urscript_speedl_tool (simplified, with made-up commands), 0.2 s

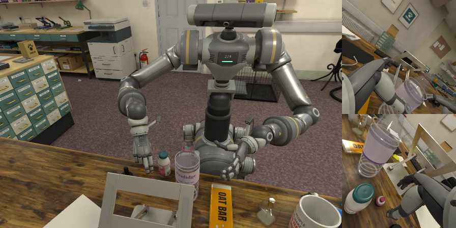R -107 539 522, 0 100 0, 22 0 -98, 62, tips 12 2 104, 20 77 105, 5 77 105, -8 34 56, -18 32 50. L 127 461 470, -99 13 5, 5 0 100, 81, tips 13 31 89, 18 -110 90, 3 -111 91, -11 -111 88, -25 -104 72. Camera 650, -2 53 85, 100 4 0

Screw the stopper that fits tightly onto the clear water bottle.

right: speedl(in_tool([0.004, 0.007, 0.034, 0.00, 0.00, 0.00]), a=5)
right: rq_move(89)
right: set_thumb([0.000, 0.028, 0.000])
right: set_index([0.000, -0.028, 0.000])
right: set_middle([0.000, -0.021, 0.000])
right: set_ring([0.000, 0.000, 0.000])
right: set_little([0.000, 0.000, 0.000])
left: speedl(in_tool([-0.027, -0.004, 0.027, 0.00, 0.00, 0.00]), a=5)
left: rq_move(0)
left: set_thumb([-0.001, -0.025, 0.022])
left: set_index([0.000, 0.030, 0.021])
left: set_middle([0.000, 0.034, 0.025])
left: set_ring([0.000, 0.028, 0.023])
left: set_little([0.006, 0.024, 0.032])
